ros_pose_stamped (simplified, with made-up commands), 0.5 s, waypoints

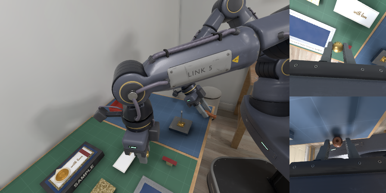R 361 -80 18, -57 30 -76, -47 -88 -1, 38. L 610 207 118, 0 0 -100, -11 -99 0, 24. Base. Camera 549 423 456, 15 -82 -55, -99 -11 -11
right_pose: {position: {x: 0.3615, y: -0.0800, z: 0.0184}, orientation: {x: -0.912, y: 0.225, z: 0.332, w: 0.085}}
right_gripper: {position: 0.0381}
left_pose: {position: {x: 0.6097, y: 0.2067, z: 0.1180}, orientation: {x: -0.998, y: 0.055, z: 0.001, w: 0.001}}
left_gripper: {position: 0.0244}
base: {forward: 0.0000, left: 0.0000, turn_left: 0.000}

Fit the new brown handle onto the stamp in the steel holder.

right_pose: {position: {x: 0.3621, y: -0.0801, z: 0.0184}, orientation: {x: -0.912, y: 0.226, z: 0.332, w: 0.083}}
right_gripper: {position: 0.0131}
left_pose: {position: {x: 0.6095, y: 0.2068, z: 0.1183}, orientation: {x: -0.998, y: 0.055, z: 0.001, w: 0.001}}
left_gripper: {position: 0.0125}
base: {forward: 0.0001, left: 0.0000, turn_left: 0.000}
